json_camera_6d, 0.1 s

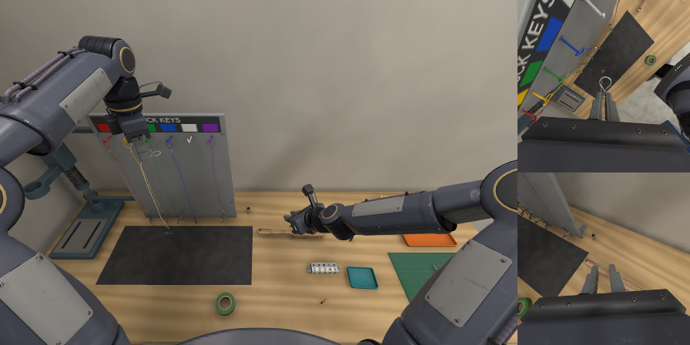R 107 146 733, -40 12 91, 82 -39 41, 20. L -293 -45 554, -6 75 66, 57 57 -59, 5. Base. Head 0 44. Camera 790, 0 -72 -69
{"right": {"position": [0.107, 0.146, 0.733], "rotation": [-0.409, -0.911, -0.056, 0.821, -0.394, 0.414], "gripper": 0.020}, "left": {"position": [-0.293, -0.045, 0.554], "rotation": [0.820, -0.340, 0.460, 0.569, 0.569, -0.594], "gripper": 0.005}, "base": [0.000, 0.000, 0.000], "head": [0.001, 0.761]}

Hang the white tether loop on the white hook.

{"right": {"position": [0.107, 0.146, 0.733], "rotation": [-0.409, -0.911, -0.056, 0.821, -0.394, 0.414], "gripper": 0.020}, "left": {"position": [-0.260, -0.050, 0.560], "rotation": [0.717, -0.478, 0.507, 0.697, 0.496, -0.518], "gripper": 0.000}, "base": [0.000, 0.000, 0.000], "head": [0.002, 0.759]}
